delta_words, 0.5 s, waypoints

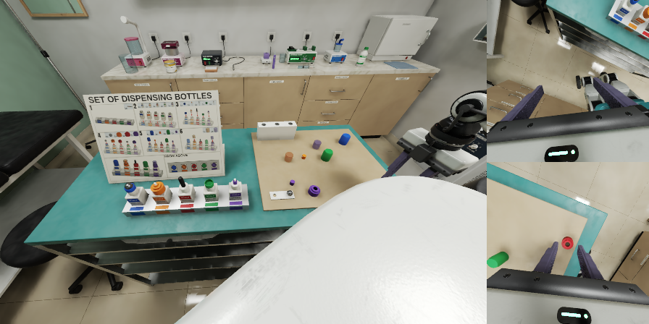R 475 413 303, 0 100 0, 27 0 -96, 50. L -404 234 -52, 0 100 0, 81 0 59, 128. Base. Head -36 46. Camera 484, 0 72 69, 100 0 0

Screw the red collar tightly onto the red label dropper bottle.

R left 1 down 46 L right 0 B500500500
